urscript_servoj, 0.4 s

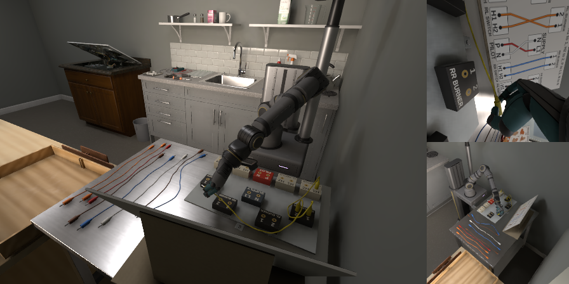R joints -58 44 -68 109 44 11 -49, 567 -61 165, 9 -61 -79, 99 15 0, 1, tips 16 30 89, 15 48 91, 6 38 53. Torso joints 548. Base. Camera 1004 188 621, -78 -40 -49, -47 88 1
servoj([-1.0187, 0.7703, -1.1923, 1.8961, 0.7721, 0.1905, -0.8492])
rq_move(252)
set_thumb([0.016, 0.030, 0.089])
set_index([0.015, 0.048, 0.091])
set_middle([0.006, 0.038, 0.053])
set_torso([0.548])
set_base([0.000, 0.000, 0.0000])

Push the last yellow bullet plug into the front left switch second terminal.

servoj([-1.2617, 0.5418, -1.5159, 1.8020, 0.6886, 0.7010, -0.8347])
rq_move(255)
set_thumb([0.016, 0.039, 0.084])
set_index([0.018, 0.038, 0.084])
set_middle([0.006, 0.038, 0.052])
set_base([0.000, 0.000, -0.0001])
